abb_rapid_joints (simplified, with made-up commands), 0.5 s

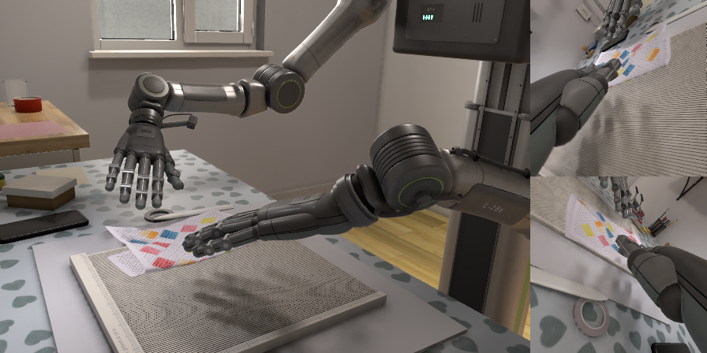R joints 43 6 54 55 -72 -78, 769 -74 777, 19 19 -96, 18 96 23, 34, tips 66 124 88, 31 168 119, 5 183 121, -21 172 116, -47 146 101. L joints 19 21 91 52 -69 -42, 670 266 774, 18 -12 -98, -67 71 -21, 35, tips 66 -124 89, 31 -170 116, 5 -183 122, -21 -172 115, -48 -147 101. Torso joints 738. Camera 928 765 1106, -42 -86 -30, -90 43 3
T_ROB_R: MoveAbsJ [43.0,6.2,54.2,54.9,-72.1,-78.2], v10, fine, tool0;
T_ROB_R: g_MoveTo 33.9;
T_ROB_R: Set_thumb [66.0,123.6,88.4];
T_ROB_R: Set_index [31.4,167.8,119.2];
T_ROB_R: Set_middle [5.2,182.9,121.4];
T_ROB_R: Set_ring [-20.9,172.2,115.6];
T_ROB_R: Set_little [-47.2,146.3,101.1];
T_ROB_L: MoveAbsJ [18.8,20.7,90.7,51.8,-68.9,-42.3], v10, fine, tool0;
T_ROB_L: g_MoveTo 34.9;
T_ROB_L: Set_thumb [65.8,-123.9,88.6];
T_ROB_L: Set_index [31.4,-170.3,115.6];
T_ROB_L: Set_middle [5.4,-182.7,121.5];
T_ROB_L: Set_ring [-21.2,-172.4,115.5];
T_ROB_L: Set_little [-47.6,-146.5,101.4];
Set_torso [738.4];

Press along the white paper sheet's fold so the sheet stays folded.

T_ROB_R: MoveAbsJ [42.2,4.2,47.8,55.2,-66.6,-84.0], v100, fine, tool0;
T_ROB_R: g_MoveTo 34.1;
T_ROB_R: Set_thumb [65.6,123.9,88.4];
T_ROB_R: Set_index [32.1,171.6,114.2];
T_ROB_R: Set_middle [5.2,182.8,121.5];
T_ROB_R: Set_ring [-20.8,172.5,115.6];
T_ROB_R: Set_little [-47.3,146.6,100.4];
T_ROB_L: MoveAbsJ [19.6,19.3,81.8,54.9,-65.6,-52.0], v100, fine, tool0;
T_ROB_L: g_MoveTo 34.6;
T_ROB_L: Set_thumb [65.9,-123.9,88.3];
T_ROB_L: Set_index [31.4,-169.6,116.0];
T_ROB_L: Set_ring [-21.2,-172.7,115.1];
T_ROB_L: Set_little [-47.4,-145.9,101.3];
